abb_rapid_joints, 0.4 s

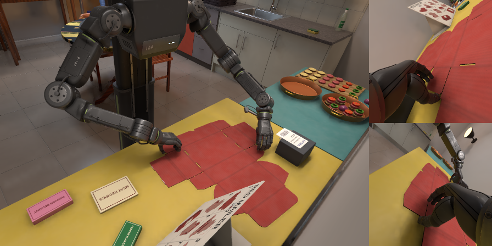R joints 9 49 -43 105 82 -45 -58, 369 -136 18, 4 18 -98, 21 96 18, 41, tips 16 11 105, 18 64 105, 3 64 105, -10 65 102, -23 67 92. L joints 31 32 -38 65 82 -40 -54, 589 194 18, 17 -17 -97, -66 71 -24, 37, tips 10 -14 104, 18 -64 105, 3 -64 105, -10 -65 102, -23 -66 92. Torso joints 805. Base. Camera 915 -618 718, -56 57 -61, 66 74 8
T_ROB_R: MoveAbsJ [9.5,48.9,-43.0,105.1,81.9,-44.9,-58.2], vmax, fine, tool0;
T_ROB_R: g_MoveTo 40.6;
T_ROB_R: Set_thumb [16.2,10.9,105.1];
T_ROB_R: Set_index [17.6,64.2,105.4];
T_ROB_R: Set_middle [3.4,63.9,105.1];
T_ROB_R: Set_ring [-10.4,64.9,102.3];
T_ROB_R: Set_little [-23.2,66.6,92.0];
T_ROB_L: MoveAbsJ [30.6,31.7,-37.8,65.4,82.4,-39.8,-53.9], vmax, fine, tool0;
T_ROB_L: g_MoveTo 36.8;
T_ROB_L: Set_thumb [9.6,-14.5,104.5];
T_ROB_L: Set_index [17.6,-64.0,105.2];
T_ROB_L: Set_middle [3.4,-63.7,105.1];
T_ROB_L: Set_ring [-10.4,-65.0,102.3];
T_ROB_L: Set_little [-23.0,-66.5,91.9];
Set_torso [805.0];
Set_base [0.0,0.0,0.0];

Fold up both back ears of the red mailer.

T_ROB_R: MoveAbsJ [6.8,51.6,-41.5,105.6,85.6,-43.6,-62.4], vmax, fine, tool0;
T_ROB_R: g_MoveTo 36.7;
T_ROB_R: Set_thumb [10.5,14.7,104.2];
T_ROB_R: Set_index [17.6,64.4,105.4];
T_ROB_R: Set_middle [3.4,64.1,105.2];
T_ROB_R: Set_ring [-10.5,64.7,102.3];
T_ROB_R: Set_little [-23.3,66.4,92.2];
T_ROB_L: MoveAbsJ [23.9,36.5,-39.3,78.8,69.7,-35.5,-35.1], vmax, fine, tool0;
T_ROB_L: g_MoveTo 41.2;
T_ROB_L: Set_thumb [16.0,-9.7,105.6];
T_ROB_L: Set_index [17.6,-64.2,105.2];
T_ROB_L: Set_middle [3.5,-63.9,105.1];
T_ROB_L: Set_ring [-10.4,-64.8,102.2];
T_ROB_L: Set_little [-23.0,-66.4,92.1];
Set_base [-0.1,0.1,0.0];
